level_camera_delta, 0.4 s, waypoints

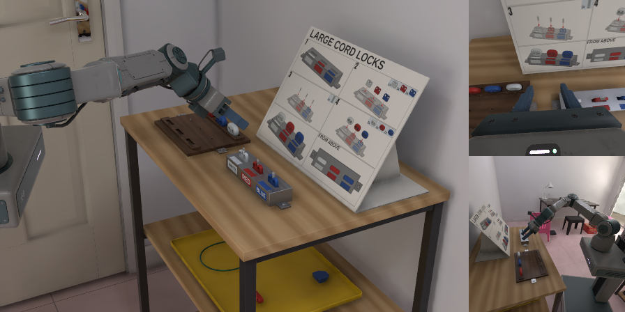R 0 607 1416, 65 69 32, 45 0 -89, 55. Camera 1559, 0 44 90, 100 1 0

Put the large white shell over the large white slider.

R470524592500499500500
